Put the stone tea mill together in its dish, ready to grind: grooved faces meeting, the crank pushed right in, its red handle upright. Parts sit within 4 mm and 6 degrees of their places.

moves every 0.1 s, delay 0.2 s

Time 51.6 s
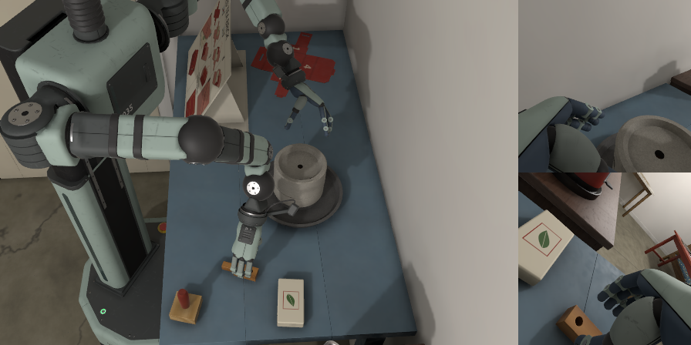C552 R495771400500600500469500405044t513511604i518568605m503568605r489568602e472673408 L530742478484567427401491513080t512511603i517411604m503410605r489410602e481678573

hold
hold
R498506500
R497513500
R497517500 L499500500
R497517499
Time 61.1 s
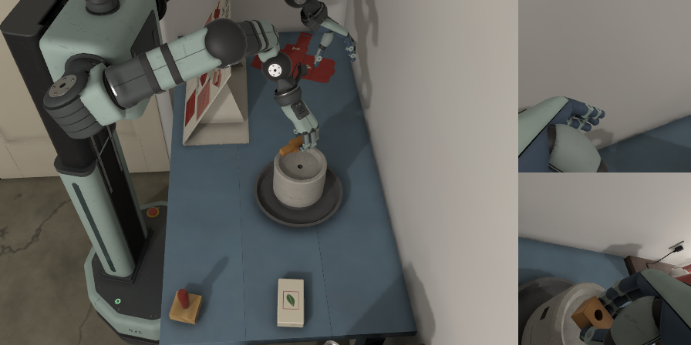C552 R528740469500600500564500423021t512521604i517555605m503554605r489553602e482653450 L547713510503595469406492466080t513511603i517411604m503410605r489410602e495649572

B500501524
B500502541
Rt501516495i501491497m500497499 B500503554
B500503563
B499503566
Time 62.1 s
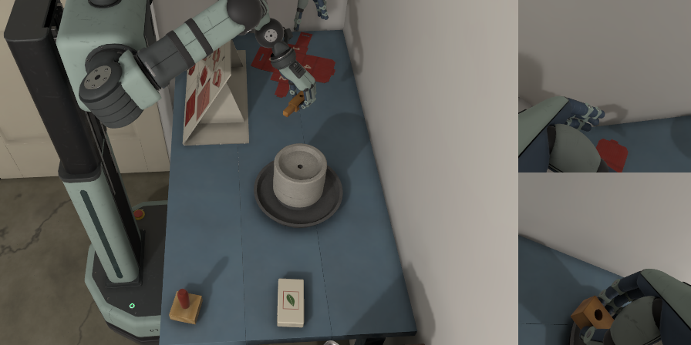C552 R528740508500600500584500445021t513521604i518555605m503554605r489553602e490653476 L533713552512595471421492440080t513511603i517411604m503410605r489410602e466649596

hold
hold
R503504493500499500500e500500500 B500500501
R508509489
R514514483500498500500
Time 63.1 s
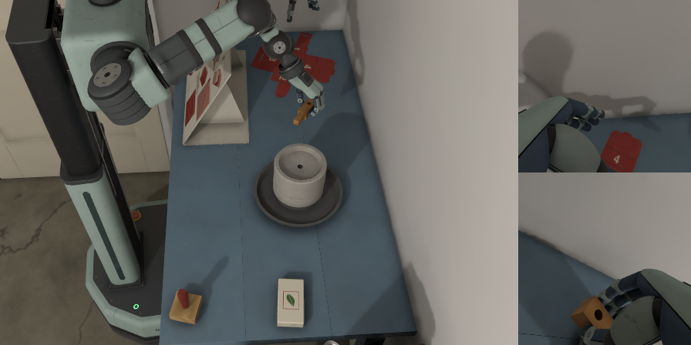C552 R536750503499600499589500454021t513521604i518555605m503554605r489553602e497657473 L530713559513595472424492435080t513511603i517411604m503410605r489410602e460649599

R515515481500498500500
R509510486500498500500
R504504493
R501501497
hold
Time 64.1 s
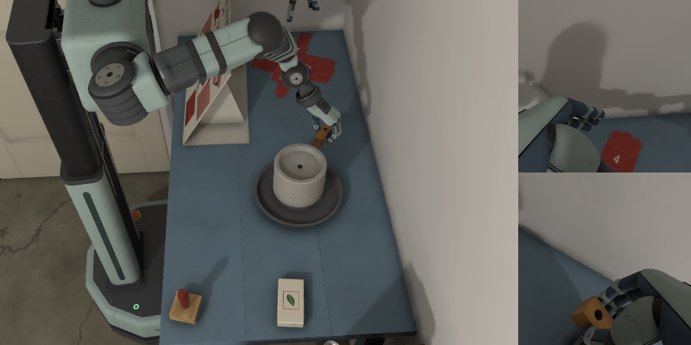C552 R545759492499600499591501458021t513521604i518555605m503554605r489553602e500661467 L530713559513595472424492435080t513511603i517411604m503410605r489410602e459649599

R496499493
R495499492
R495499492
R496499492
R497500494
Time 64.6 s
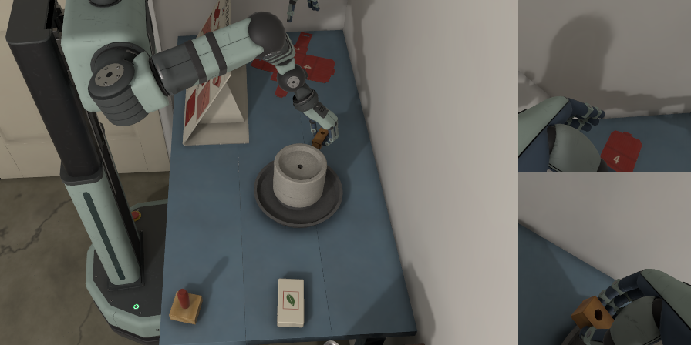C552 R542759489499600499591501458021t513521604i518555605m503554605r489553602e501659464 L530713559513595472424492435080t513511603i517411604m503410605r489410602e459649599

hold
R498499499
hold
R498499498
R496500494
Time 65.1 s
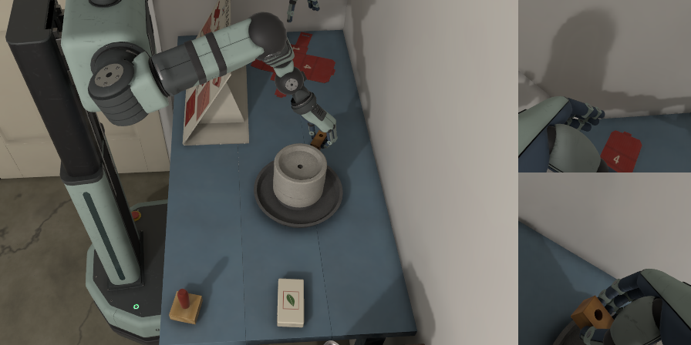C552 R541759487499600499591500458021t513521604i518555605m503554605r489553602e501658463 L530713559513595472424492435080t513511603i517411604m503410605r489410602e459649599

R494499489
R494499487
R494499488
R494499490
R495499492499500500500
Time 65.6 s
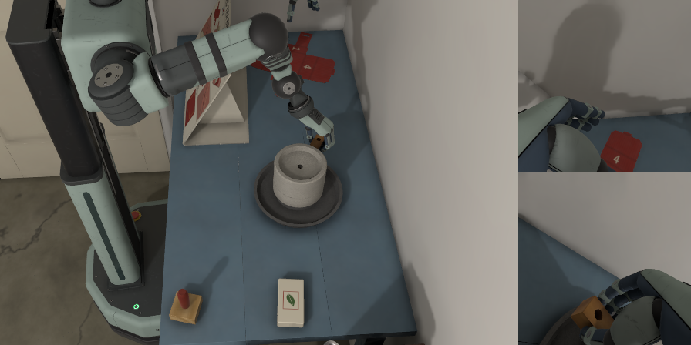C552 R539759482499600499591501458021t513521604i519555605m503554605r489553603e502657460 L530713559513595472424492435080t513511603i517411604m503410605r489410602e459649599

hold
hold
hold
hold
R497500496t499511497i498492498m501497499r500497499
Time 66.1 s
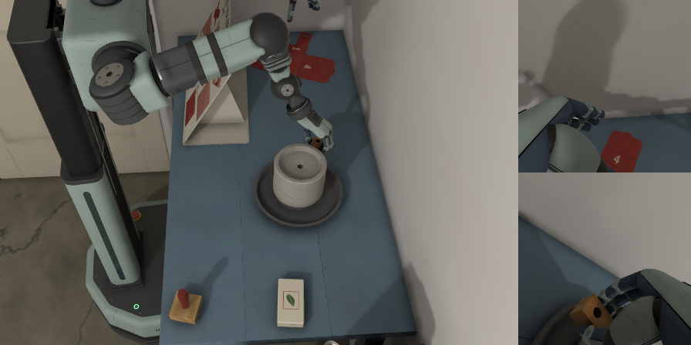C552 R538759481499600499591500459021t515521604i519555605m503555605r489553603e502656459 L530713559513595472424492435080t513511603i517411604m503410605r489410602e459649599

R498500497t499504500i499497500m500499500r500499500
Rt499500500i500501500m500501500r500501500
R498499497t499500500
R498494498t499500500i501501500m500501500r500501500
R499487499t500499500i501501500m500501500r500501500
R500482500t500497500i500503500m500503500r500503500
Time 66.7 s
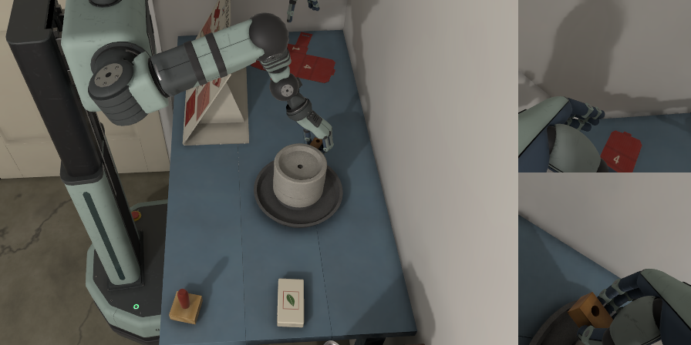C552 R538759481499600498591500458024t515519605i519557605m503556605r489554603e502656459 L530713559514595472424492435080t513511603i517411604m503410605r489410602e459649599

R500479501t499493500i500507500m500508500r500508500
R500476501t499491500i499510500m500511500r500513500
R500474500t498494500
R500477494501502500500
R499481486500505500500e499489486
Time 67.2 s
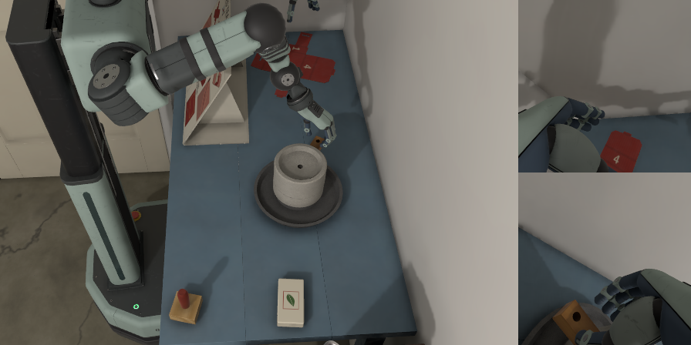C552 R538749481499600498591500458037t514514605i519563606m503563606r489562603e500649457 L530713559513595472424492435080t513511603i517411604m503410605r489410602e459649599

R495482474500510500500
R488483463500514500500i499500500
R481487455500518500500
R476492452500521500500e494485483
R472497451500522500500e494488485
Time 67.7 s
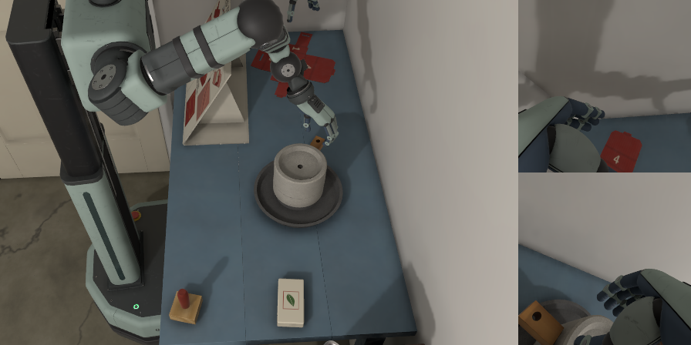C552 R536738471499600499584500446044t513511605i518568606m503568606r489568603e498640449 L530713559513595472424492435080t513511603i517411604m503410605r489410602e459649599

R471500451500522500500e495490486
R470502452500522500500e495491487
R469503453499522500500
R469505453499522500500
R468506453500522500500
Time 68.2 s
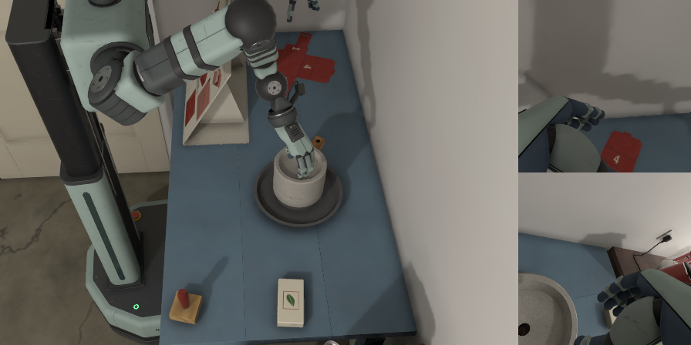C552 R522737445499600500556501417044t513510605i517567606m503568606r489568603e495633439 L530713559514595472424492435080t513511603i517411604m503410605r489410602e459649599

R467506454500522500500
R467507455500522500500
R467508455500522500500
R466509455499522500500e495511462
R465510457499521500500
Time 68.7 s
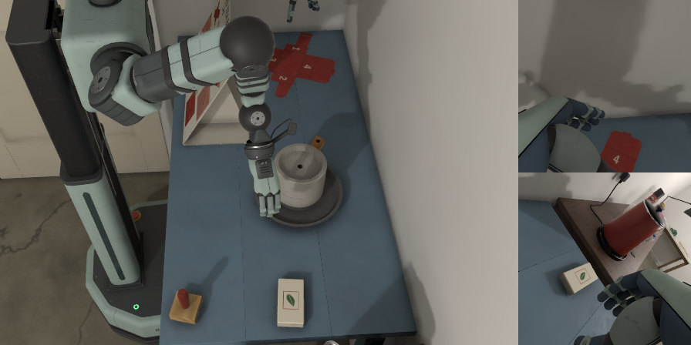C552 R504740420499600500517501401044t513510605i517567606m503568606r489568603e494635424 L530713559513595472424492435080t513511603i517411604m503410605r489410602e459649599

R464511457500521500500
R464511458500521500500
R462511459499521500500
R462512461499521500500
R461513464499520500500e473514461
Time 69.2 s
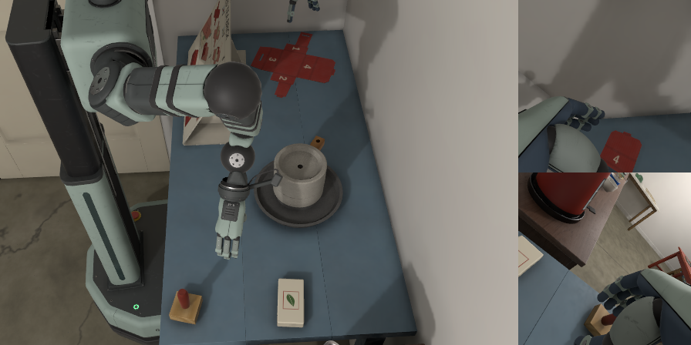C552 R485746397500600501476501403044t513510605i517567606m503568606r489568603e488640402 L530713559513595472424492435080t513511603i517411604m503410605r489410602e459649599

R461514470499518500500
R463514477499514500500
R470511486500510500500
R479507493500506500500
R489503498
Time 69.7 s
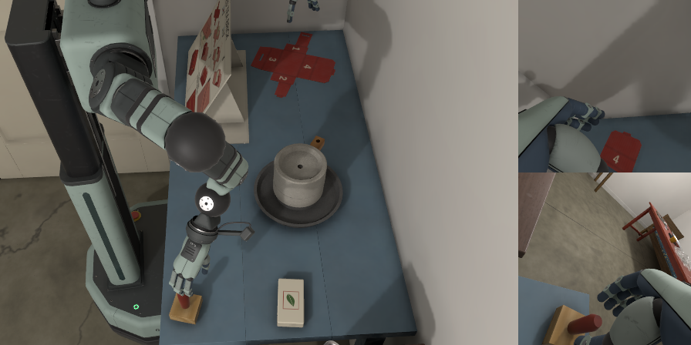C552 R465754379500600500445500417044t513510605i517567606m503568606r489568603e474647383 L530712558513595472424492435080t513511603i517411604m503410605r489410602e459649599

R496501500499501500500
hold
hold
hold
hold
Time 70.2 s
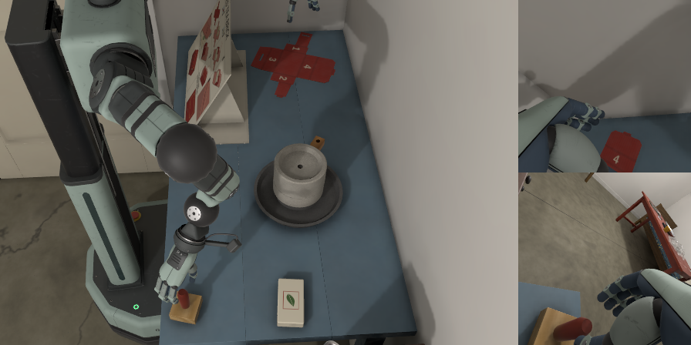C552 R460757377500600500440500420044t513510605i517567606m503568606r489568603e472650381 L530713559513595472424492435080t513511603i517411604m503410605r489410602e460649599

R499499501
hold
R498499501
hold
hold
hold
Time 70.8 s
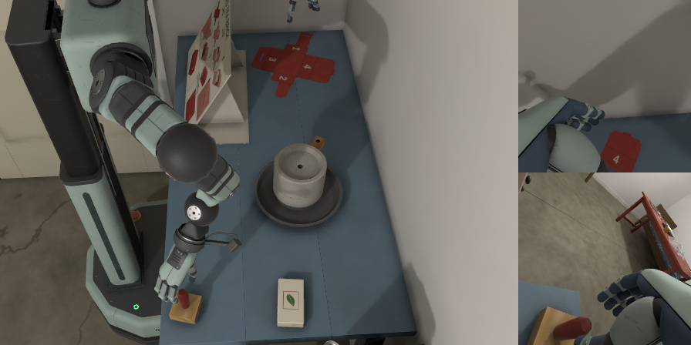C552 R459756377500600500440500420044t513510605i517567606m503568606r489568603e472650381 L530713558513595472424492435080t513511603i517411604m503410605r489410602e460649599

R499507501
R499515501
R498520501e505521495
R498521501e504522495
R497519502500500499500
R498515502
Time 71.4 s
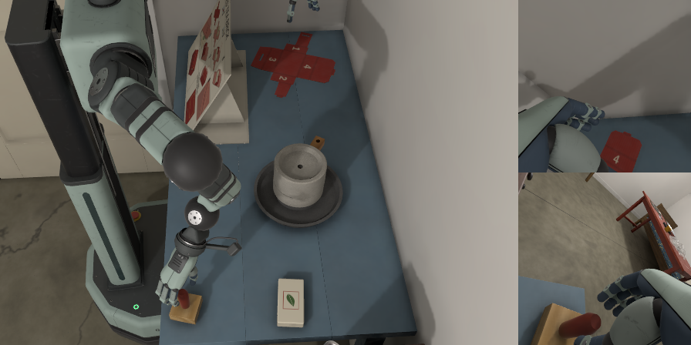C552 R459762378500600500440500420044t513510605i517567606m503568606r489568603e474656380 L530713559513595472424492435080t513511603i517411604m503410605r489410602e460649599

R499508501
R499502501
hold
hold
Rt500502500i500498500m500498500r500498499
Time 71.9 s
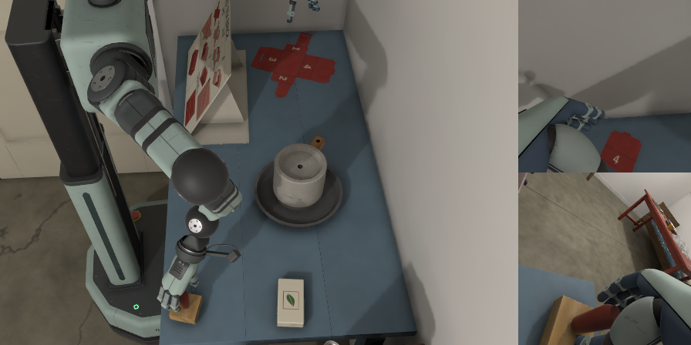C552 R459769378500600500440500420044t513511605i517567606m503568606r489568603e476662380 L530713558513595472424492435080t513511603i517411604m503410605r489410602e460649599

Rt500505500i500495500m500494500r500494499
Rt500509500i500491500m500491500r500491500
Rt500511500i500489500m500489500r500489500
Rt500511500i500494500m500494500r500493500
Rt500504500i500494500m500494500r500495500
Rt500504500r500497500
Rt500502499i500497499m500498499r500494500
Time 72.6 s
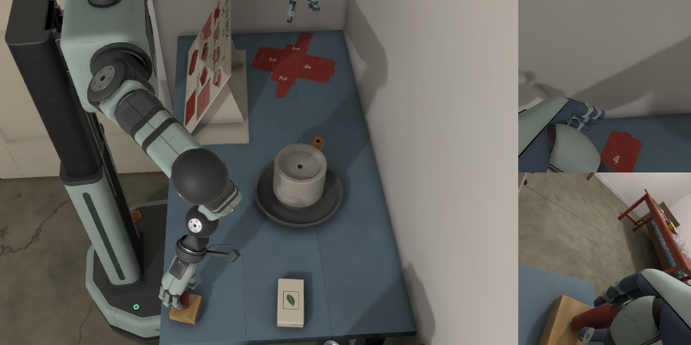C552 R459769378500600500440500420022t513521605i517557606m503557606r489557602e476662380 L530713558513595472424492435080t513511603i517411604m503410605r489410602e460649599

Rt500506498i500497499
hold
Rt500507498i500496499m500497499r500496500
hold
Rt501505499i500495499
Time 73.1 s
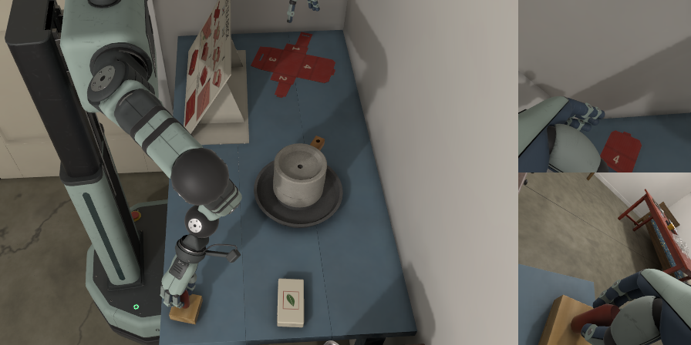C552 R459769378500600500440500420018t513524604i517554605m503555605r489550602e476662380 L530713558513595472424492435080t513511603i517411604m503410605r489410602e460649599

hold
hold
R499492500
R499485500
R499482501
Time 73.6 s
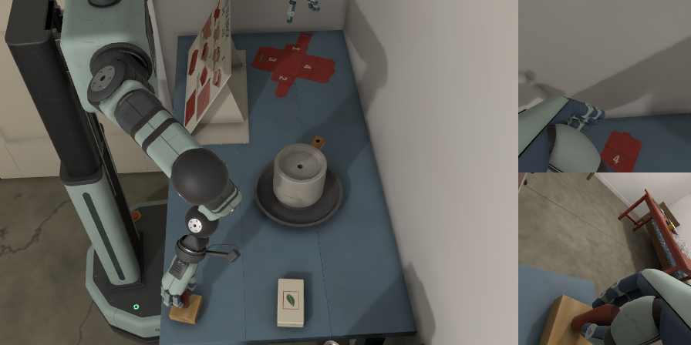C552 R459769378500600500440500420017t513524604i518553605m503554605r489547602e476662380 L530713558513595472424492435080t513511603i517411604m503410605r489410602e460649599

R500481501500499500500
R507481503500498500500
R516481507500496500500
R526480516500491500500
R532478526500486500500e522484525
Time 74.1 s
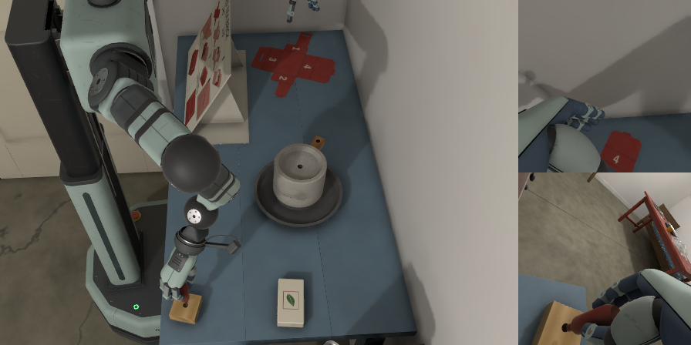C552 R461759379501600500442500419017t513524604i518553605m503554605r489547602e475652382 L530712558514595472424492435080t513511603i517411604m503410605r489410602e460649599

R535478534500484500500e527482534
R535479538500483500500e531476549
R534480540500482500500e527476553
R534481542500481500500e519480548
R533483543501481500500
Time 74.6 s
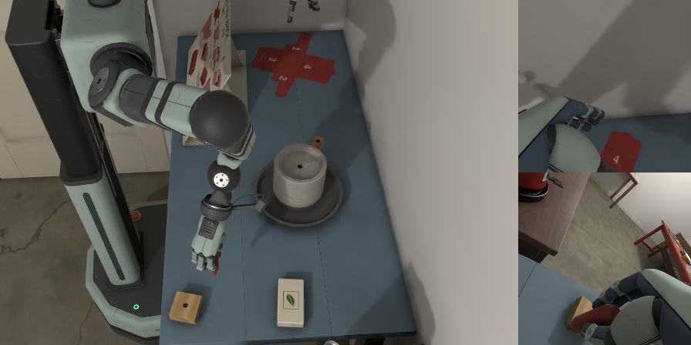C552 R478749393501600500463500407017t513524604i518553605m503554605r489547602e486643397 L530713558513595472424492435080t513511603i517411604m503410605r489410602e460649599

R532484542501481500500
R533484542500481500500
R533485543500481500500
R532486544501480500500
R531487545501480500500
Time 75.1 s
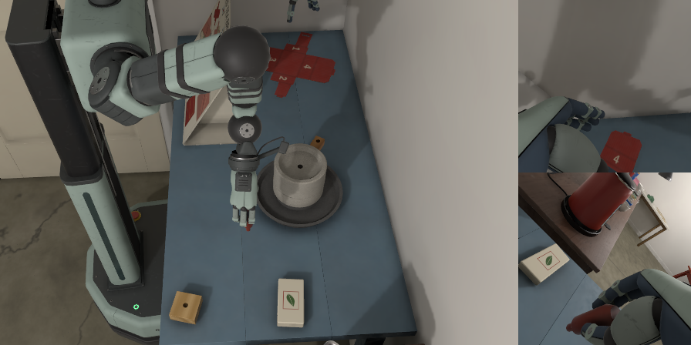C552 R498738418500600500502500400017t513524604i518553605m503554605r489547602e493632426 L530713559513595472424492435080t513511603i517411604m503410605r489410602e460649599

R531487545501480500500e499495528
R531488545500481500500
R531490544500480499500
R530492545501480499500
R530493547501480500500
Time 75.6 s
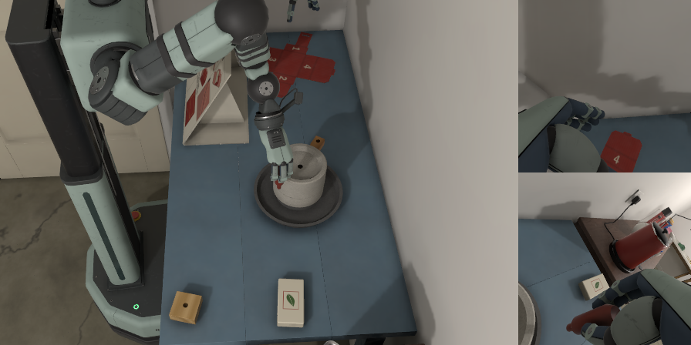C552 R515732440499600500535500406017t513524604i518553605m503554605r489547602e492629439 L530713559514595472424492435080t513511603i517411604m503410605r489410602e459649599

R529496547500480500500t499506499
R528499547500480500500
R526504546501480500500t500507499
R522511542501482499500t501508498i499496499
R516517535501486499500t501509498
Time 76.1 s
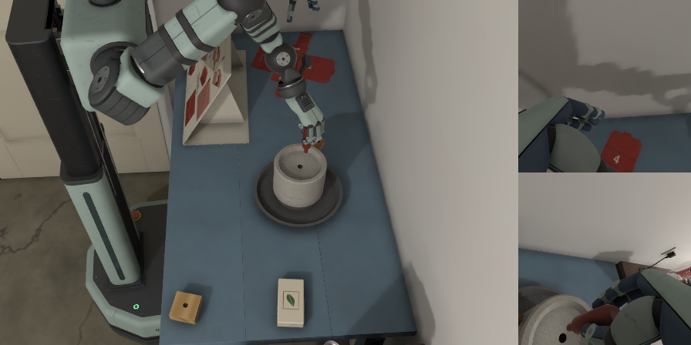C552 R531730466499600500567500426017t512524604i518553605m503554605r489547602e491630454 L530713559513595472424492435080t513511603i517411604m503410605r489410602e459649599

R508518524501491499500t501508498e509522511
R503516513501494499500i500495499e509519505
R500510504t500506499i500496499e505511503
Rt500505499
R498499499t500504499i500497499m501497500
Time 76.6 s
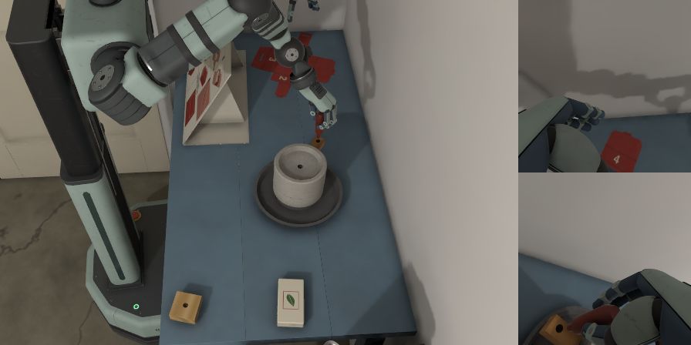C552 R539738483500600500583500444017t513525604i517553605m503554605r489547602e494639463 L530713559513595472424492435080t513511603i517411604m503410605r489410602e459649599

R499498499500500500500m501498500
R499499499t500504499i500498499
hold
R500501499
R500503499
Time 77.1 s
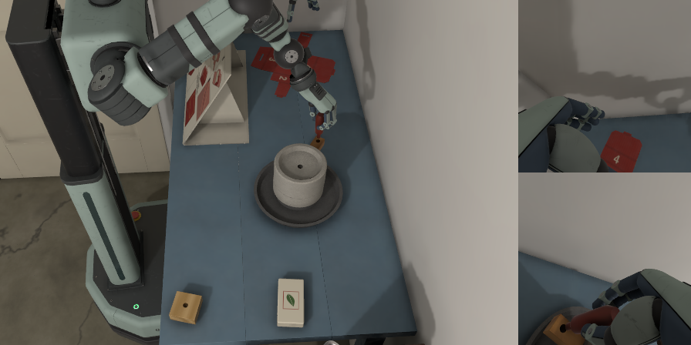C552 R539738484500600500583500445017t513524605i518553605m504554606r489547602e494640463 L530713559514595472424492435080t513511603i517411604m503410605r489410602e459649599

R499504499t501505499
R499504499t501506499i500497500
R499505499
R499507499
R499508499t500504499
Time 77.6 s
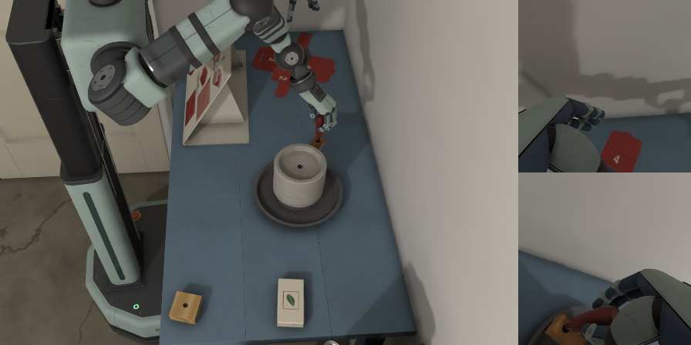C552 R540740484500600500583500444017t513524605i518553605m504554606r489547602e495641464 L530713559513595472424492435080t513511603i517411604m503410605r489410602e459649599

R499507499
Rt500503499i499498499
Rt500502499
Ri500499499
Rt500504499
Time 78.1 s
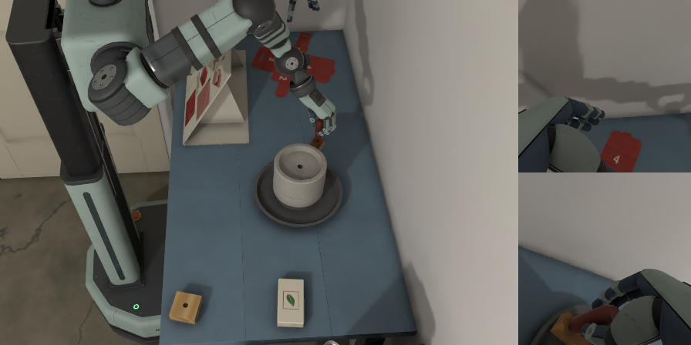C552 R540744484500600500583500444017t513524605i518553606m504555606r489547602e496644465 L530713559513595472424492435080t513511603i517411604m503410605r489410602e459649599

Rt500506499i500498500
R499500499t501507499i500497500
R499500498m500497499
R499500497i500496499
Rt500505499i499497499
